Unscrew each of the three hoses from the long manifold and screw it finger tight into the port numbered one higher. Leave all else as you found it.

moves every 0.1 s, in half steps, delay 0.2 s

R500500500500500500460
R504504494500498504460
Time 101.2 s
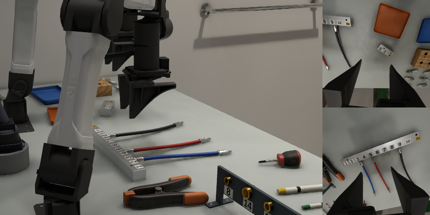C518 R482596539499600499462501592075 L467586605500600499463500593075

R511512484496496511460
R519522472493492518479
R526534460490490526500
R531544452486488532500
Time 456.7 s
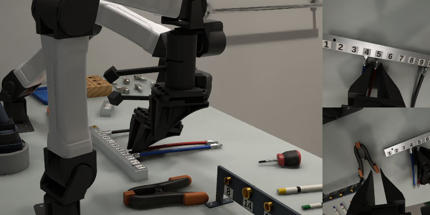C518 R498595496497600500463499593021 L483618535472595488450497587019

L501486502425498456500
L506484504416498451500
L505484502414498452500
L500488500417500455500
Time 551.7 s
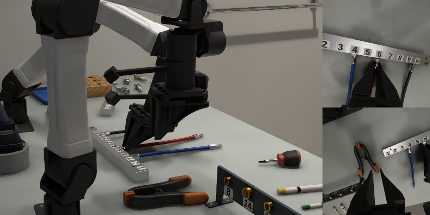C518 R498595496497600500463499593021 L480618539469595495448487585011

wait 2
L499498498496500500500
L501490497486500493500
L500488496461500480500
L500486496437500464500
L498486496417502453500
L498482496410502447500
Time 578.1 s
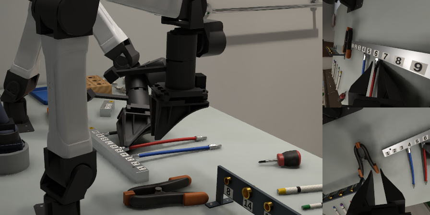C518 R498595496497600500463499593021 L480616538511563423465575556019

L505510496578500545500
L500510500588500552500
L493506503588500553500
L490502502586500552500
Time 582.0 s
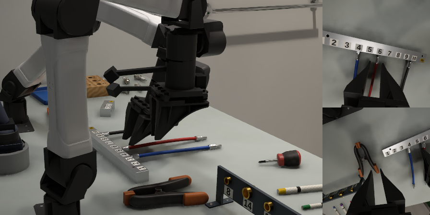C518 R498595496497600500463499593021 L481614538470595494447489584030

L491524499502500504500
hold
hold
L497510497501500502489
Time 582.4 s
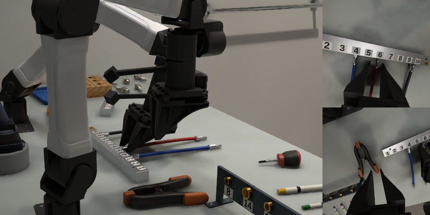C518 R498595496497600500463499593021 L479617538469595495448488584030

hold
hold
L496510500
L496510500502500504488
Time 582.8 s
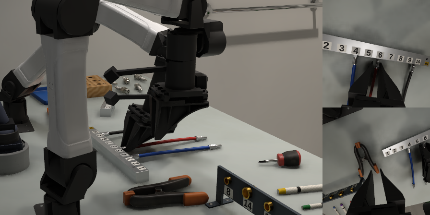C518 R498595496497600500463499593021 L479618538470595495448488584019

hold
hold
hold
hold
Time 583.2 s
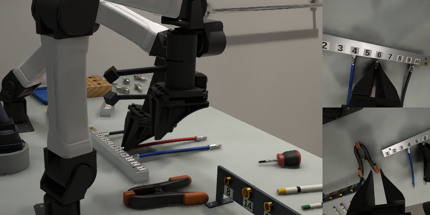C518 R498595496497600500463499593021 L479618538469595495448487584010

hold
L501498497495500498500
L503490497486500493500
L503488497463500479500
L503486497436500462500
L501484497416500451500
L500484500409502446500
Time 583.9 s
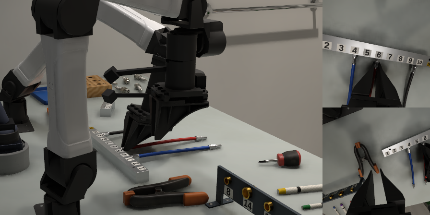C518 R498595496497600500463499593021 L480617538475596484447500585010

L498482501407502446500
L494480502412502448500
L493478503435502460500
L493480503458502474510
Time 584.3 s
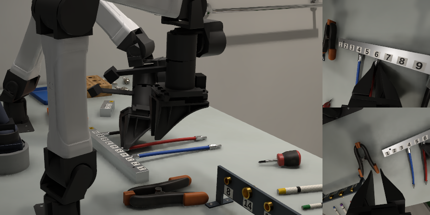C518 R498595496497600500463499593021 L480617538502579439455556570010

L495488498482502488509
L499496492503502501500
L501502493529500518500
L503506497558500534500
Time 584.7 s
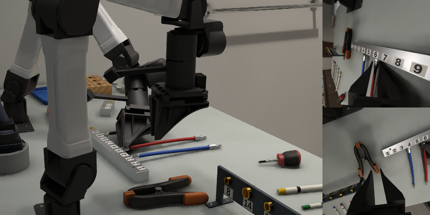C518 R498595496497600500463499593021 L479616538511563423465575556019

L504506494577500543500
L498510496588500552500
L491508499589500555500
L489504500586500554500
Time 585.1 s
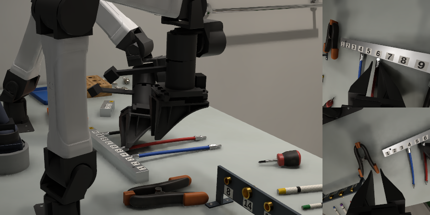C518 R498595496497600500463499593021 L480617538498585448453545576019

L489502500565500540500
L492504501542502526487
L494502502517502510500
L498500501497500497500
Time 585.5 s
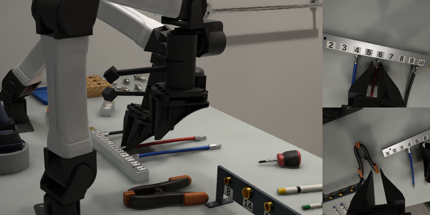C518 R498595496497600500463499593021 L479617538473596489447495585019

L501498497468500481500
L500498496439500465500
L500496496420502452496
L500494496412502447500
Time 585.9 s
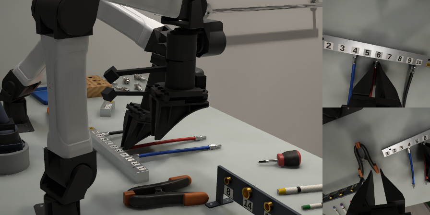C518 R498595496497600500463499593021 L479617538476596483447501585010

L498492496409502446500
L498490496414502448500
L498488496434500459500
L500490496460500474510
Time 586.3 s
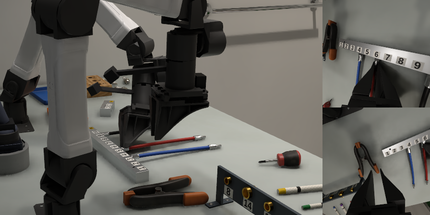C518 R498595496497600500463499593021 L479616538502579438456556570010

L502494495484500487509
L504498494504500500500
L503504497532500519500
L503508497558500534500
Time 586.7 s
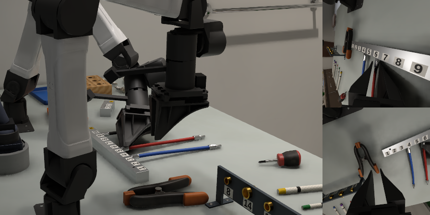C518 R498595496497600500463499593021 L479616538512563423465575556019

L505508496578502545500
L497510499588502552500
L492506501589500555500
L488502503586500552500
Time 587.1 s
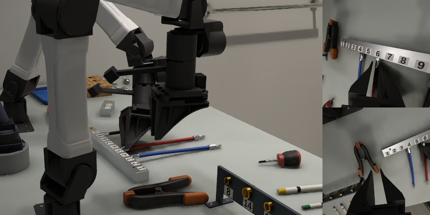C518 R498595496497600500463499593021 L480617537497585448453545576019

L490504502565500540500
L491506499542500526488
L493504499517500510500
L497500499497500497500
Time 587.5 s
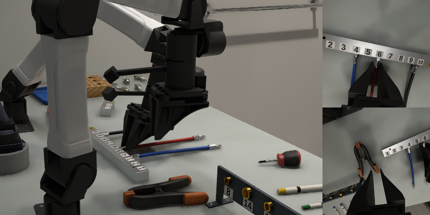C518 R498595496497600500463499593021 L479617538472595489447495585019

L499498498468500481500
L498496496441502464500
L498496494421502453500
L498494494412502448500
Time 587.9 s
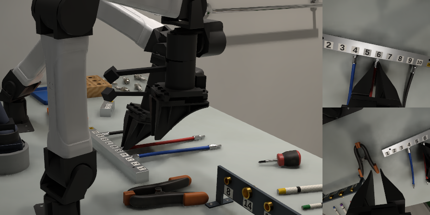C518 R498595496497600500463499593021 L479617538476596483446502584010

L496490495409502446500
L496488495414502448500
L495486498434502459500
L497488497458502472510
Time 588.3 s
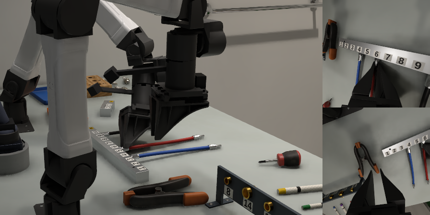C518 R498595496497600500463499593021 L479616538502579439455556570010

L498492494484502487509
L501498493504502500500
L502502495532502519500
L503506497558500534500
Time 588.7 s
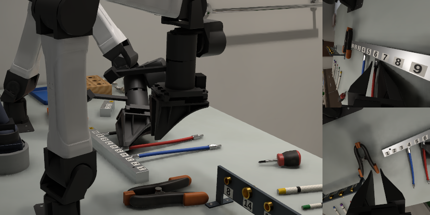C518 R498595496497600500463499593021 L479616538512563423465575556019

L505508496577502543500
L499510498587500550500
L494506501589500555500
L490502502586500552500
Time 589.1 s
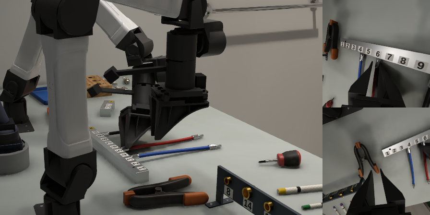C518 R498595496497600500463499593021 L480617537498585448453545576019

L490502502566500541500
L492506501542502526487
L494508501522500515500
hold
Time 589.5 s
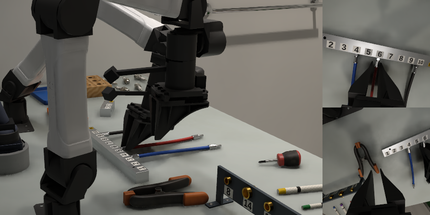C518 R498595496497600500463499593021 L479617538473595489447495585018

hold
L497508497503500501500
hold
hold
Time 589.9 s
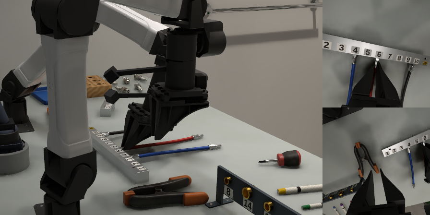C518 R498595496497600500463499593021 L479617538469595494447488584010

L497508497503500501512
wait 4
L500500500
L500494500
L504482498
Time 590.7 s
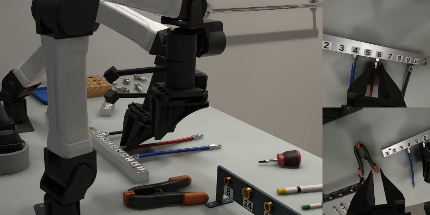C518 R498595496497600500463499593021 L479617538469595494447488584022

L506476499
L507474497
L504478498501500497500
L504486500501500497500
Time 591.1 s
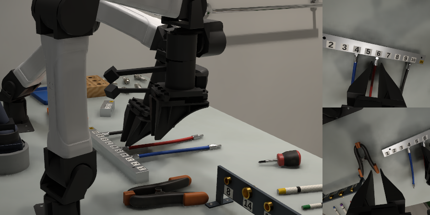C518 R498595496497600500463499593021 L480613538469595494447488584022

L503488501499500498500
hold
hold
hold
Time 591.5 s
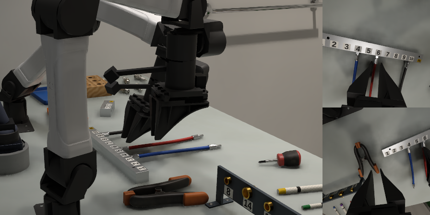C518 R498595496497600500463499593021 L480611538469595494447488584022

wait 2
L504498498499500498508
L504508500500500500500
L500518500501500502500
L495530498
L494540501502500504500
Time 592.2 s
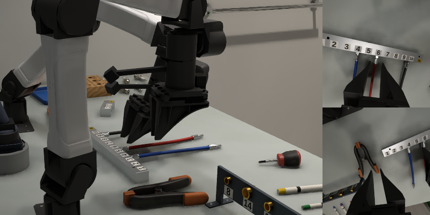C518 R498595496497600500463499593021 L480612538470595494447488584030

L490542502
L492534501
L494528501
L496522500
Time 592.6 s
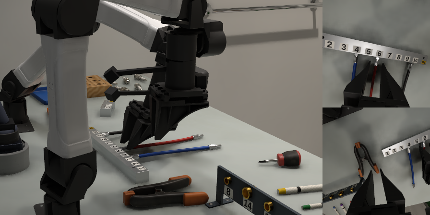C518 R498595496497600500463499593021 L480616538469595494447488584030

hold
hold
L495512498502500504489
hold
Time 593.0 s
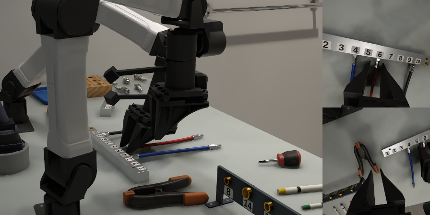C518 R498595496497600500463499593021 L479618538470595494447488584030

hold
hold
L496510500501500502488
hold
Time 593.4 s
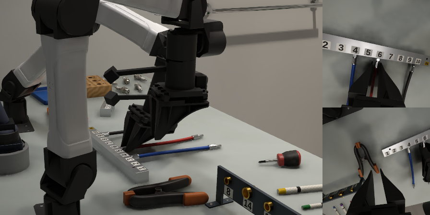C518 R498595496497600500463499593021 L479618538469595494447488584019

L497510497501500502500
hold
L497510497
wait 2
L501500497496500500500
L504490498486500493500
L505488496463500479500
L505488496436500462500
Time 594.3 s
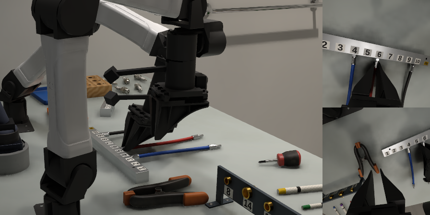C518 R498595496497600500463499593021 L479618538469595494447488584010

L504486498418502450500
L502484499409502446500
L500482500409502446500
L496480502412502447500
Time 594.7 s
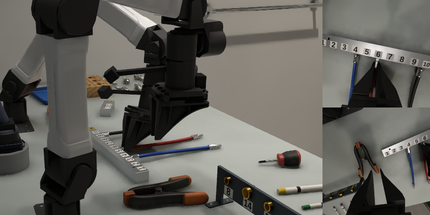C518 R498595496497600500463499593021 L480617538485593467448521583010

L496478502432502458500
L496480502458502472510
L499488498484502487509
L502496495503500501500
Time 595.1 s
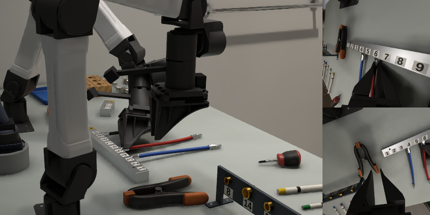C518 R498595496497600500463499593021 L480617538509568427461570560010

L500502496529500518500
L501506497558500534500
L501508493577502543500
L496510495588502552500
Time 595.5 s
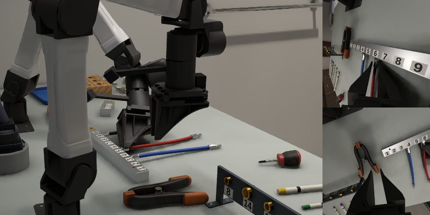C518 R498595496497600500463499593021 L480617538509568427461570560020

L489508500589500555500
L487502501586500552500
L487502501565500540500
L491504499542500526487
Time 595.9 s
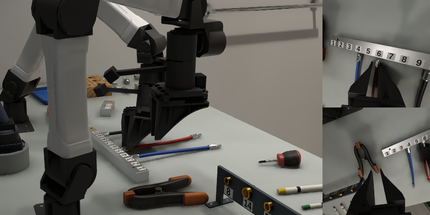C518 R498595496497600500463499593021 L480617537487593465449524582019

L496504500517500510500
L501500497497500497500
L503498497468500481500
L503498497439500465496
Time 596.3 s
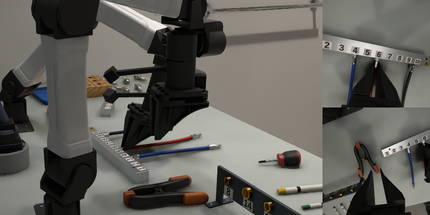C518 R498595496497600500463499593021 L479617538471595492447491585010

L502496495421502453500
L500494496412502447500
L498490496409502446500
L498488496412502447500
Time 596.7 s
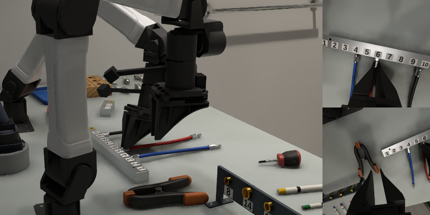C518 R498595496497600500463499593021 L480617538485593467448521583010

L498488496432500459500
L498490496458500472510
L502494495484500487509
L502500495504500500500
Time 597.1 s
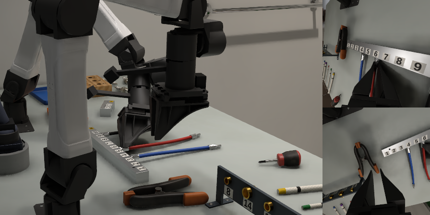C518 R498595496497600500463499593021 L479616538508568427461570560010

L501506497532500519500
L501508497558500534500
L505506496577502543500
L499508498587500550500
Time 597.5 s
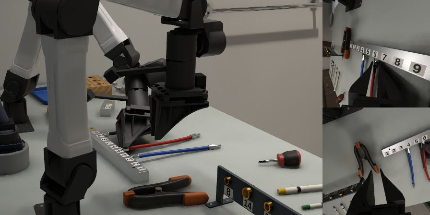C518 R498595496497600500463499593021 L479617538509568427461570560019

L492506501591500554500
L488502503586500552500
L490502502566500541500
L492506501542500526488
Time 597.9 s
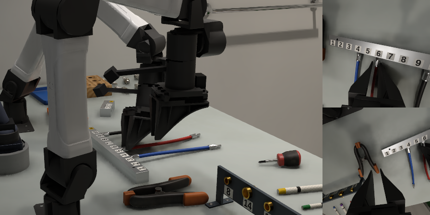C518 R498595496497600500463499593021 L480617537487593465448524582019

L496504500516500511500
L499498498495500498500
L500496496468502481500
L500496496441502464500
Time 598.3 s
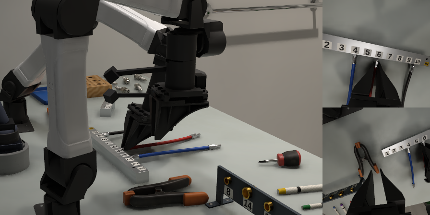C518 R498595496497600500463499593021 L479617538471595492447491584010

L500494496420502452500
L500492496412502447500
L498490496409502446500
L497488497414502448500
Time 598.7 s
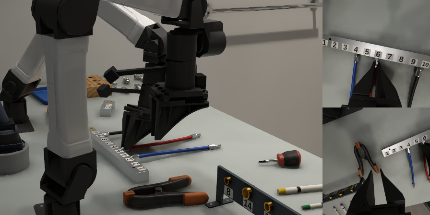C518 R498595496497600500463499593021 L480617538485593467448521583010

L497488499434502459500
L497490499458502472510
L500494496484502487509
L502498495504500500500
